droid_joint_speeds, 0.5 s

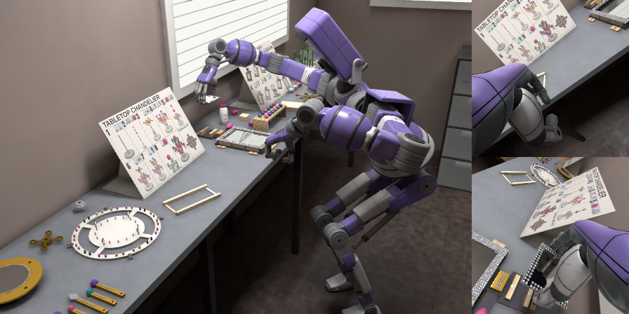R joints 141 69 -85 75 112 -79 -36, 569 -393 178, 0 0 -100, 73 69 0, 76, tips 15 3 124, 21 96 127, 4 94 125, -12 93 122. L joints 138 77 -81 120 102 -68 0, 470 230 153, 1 0 -100, -70 71 -1, 11, tips 17 -28 107, 18 -65 108, 7 -43 74, -10 -40 66. Torso joints 253. Base. Camera 918 1463 827, -22 -87 -45, -97 25 -3

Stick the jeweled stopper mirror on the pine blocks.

[0.00, 0.00, 0.00, 0.00, 0.00, 0.00, 0.00, 0.36, 0.002, 0.000, 0.002, 0.000, 0.000, 0.000, -0.001, 0.002, 0.000, -0.001, 0.002, 0.000, 0.00, 0.00, 0.00, 0.00, 0.00, 0.00, 0.00, 0.89, 0.000, 0.000, 0.000, 0.000, 0.000, 0.000, 0.000, 0.000, 0.000, 0.000, 0.000, 0.000, 0.000, -0.004, -0.022, 0.118]
